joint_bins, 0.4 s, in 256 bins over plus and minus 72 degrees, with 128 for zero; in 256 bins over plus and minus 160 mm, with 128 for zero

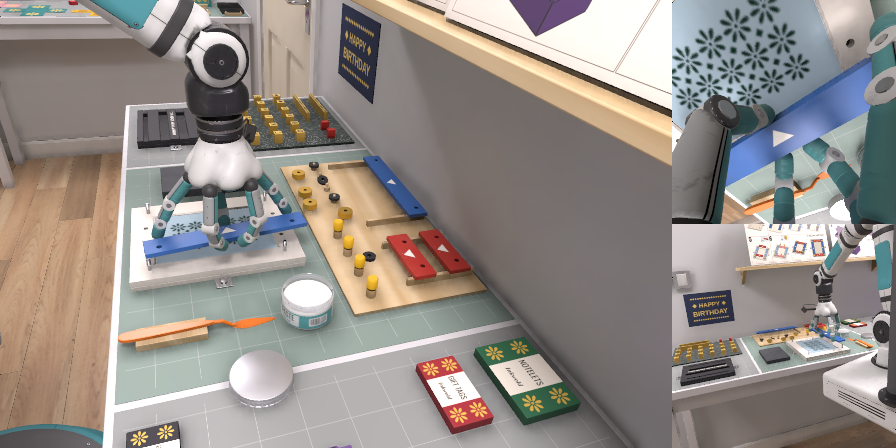R joints 14 5 121 -3 53 90, 466 -107 52, -1 -4 -100, -20 -98 4, 36, tips 0 -27 147, 98 -32 141, 15 20 147, -15 21 147, -95 -31 142. Torso joints 505. Base. Camera 230 -668 462, 51 66 -55, 81 -58 6

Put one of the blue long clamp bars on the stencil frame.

130 125 133 127 126 135 33 128 128 128 128 128 128 128 128 128 127 128 127 128 128 128 128 128 128 128
